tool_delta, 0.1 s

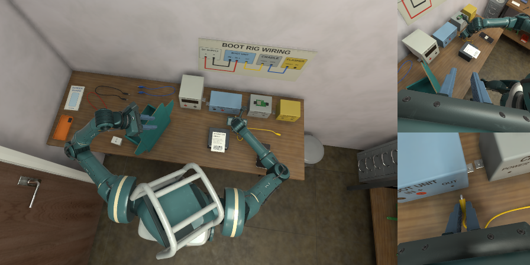R 227 1273 506, 9 86 50, 99 -2 -15, 11. L -191 903 343, 68 71 20, 27 1 -96, 31. Base. Camera 1322, 0 95 32, 100 0 0

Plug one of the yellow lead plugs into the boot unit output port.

R500500500500500500490 L500500500 B500500500
